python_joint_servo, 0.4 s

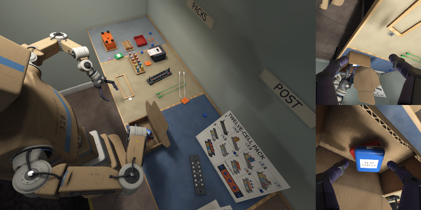R joints 72 30 -96 95 -55 -26 21, 442 -151 898, 31 22 -93, -58 82 0, 78, tips 0 -48 146, 0 47 147. L joints 53 56 -65 133 -59 -27 4, 345 168 990, 34 -49 -80, 81 59 -1, 84, tips 0 51 146, 0 -50 147. Torso joints 603. Base. Camera 330 -486 1869, 25 44 -86, 89 -45 3
right.servo_j([1.265, 0.520, -1.669, 1.661, -0.962, -0.462, 0.365])
right.gripper.move(0.078)
right.move_thumb(0.000, -0.048, 0.146)
right.move_index(0.000, 0.047, 0.147)
left.servo_j([0.918, 0.981, -1.134, 2.314, -1.033, -0.464, 0.064])
left.gripper.move(0.084)
left.move_thumb(0.000, 0.051, 0.146)
left.move_index(0.000, -0.050, 0.147)
torso.move(0.603)
base.move(0.000, 0.000, 0.000)

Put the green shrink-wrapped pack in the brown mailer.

right.servo_j([1.402, 0.561, -1.623, 1.908, -1.169, -0.436, 0.630])
right.gripper.move(0.083)
right.move_thumb(0.000, -0.051, 0.146)
right.move_index(0.000, 0.050, 0.147)
left.servo_j([0.845, 1.211, -1.069, 2.204, -0.915, -0.333, 0.039])
